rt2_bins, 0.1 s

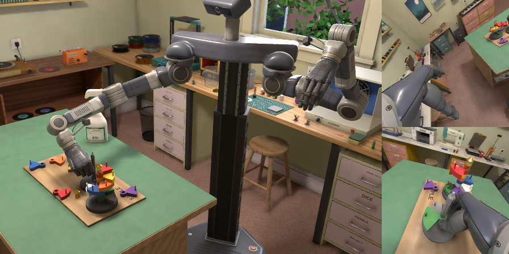R 478 -429 58, -28 27 -92, 69 73 0, 9, tips 15 30 124, 16 63 125, 7 45 63, -10 43 56, -22 41 51. L 372 339 437, 2 -5 -100, -92 38 -4, 96, tips 15 12 123, 21 -106 124, 4 -106 125, -13 -107 122, -28 -104 102. Base. Camera 1634 304 885, -87 -25 -42, -29 96 3

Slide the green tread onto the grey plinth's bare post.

0 128 128 128 128 128 128 220 128 127 128 128 129 128 128 128 128 128 128 128 128 128 128 128 128 128 128 128 128 0 128 128 128 128 128 128 128 128 128 128 128 128 128 128 128 128 128 128
